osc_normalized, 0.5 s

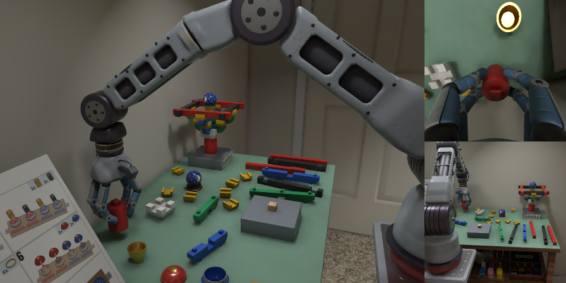R 970 85 850, 0 0 -100, 34 94 0, 26, tips 19 -20 146, 18 21 146, -18 22 146, -18 -22 146. Base. Camera 494 672 1263, 35 -88 -32, -93 -36 -2

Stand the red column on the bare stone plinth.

[-0.578, -0.319, 0.199, -0.005, -0.002, -0.525, 0.83, 0.000, 0.000, 0.000, 0.000, 0.000, 0.000, 0.000, 0.000, 0.000, 0.000, 0.000, 0.000, 0.000, 0.000, 0.000]
